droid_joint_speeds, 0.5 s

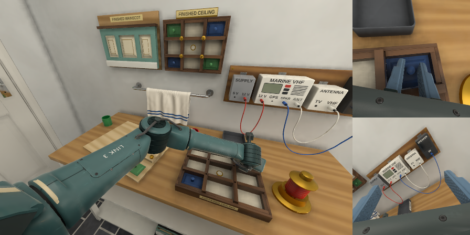R joints -16 53 76 138 -101 68 35, 345 -437 408, 100 4 -7, 1 -92 -40, 110. L joints 84 -4 -105 68 -130 57 74, 588 -120 46, 62 -19 -76, -29 -96 0, 23. Torso joints 297. Base. Head 21 30. Camera 114 32 500, 81 31 -50, 35 -94 0

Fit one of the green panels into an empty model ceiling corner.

[0.00, 0.00, 0.00, 0.00, 0.00, 0.00, 0.00, 0.00, 0.16, 0.23, 0.08, 0.34, 0.08, 0.11, -0.03, 0.79, 0.000, 0.000, 0.000, 0.000, 0.00, 0.00]
